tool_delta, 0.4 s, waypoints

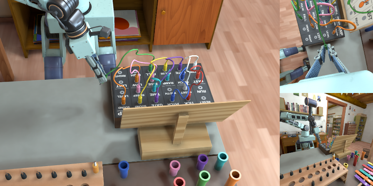R -91 782 740, 33 94 -4, 14 -9 -99, 11. Base. Camera 933, 4 76 65, 100 -5 0

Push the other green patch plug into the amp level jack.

R534501538496553520489 B501500500
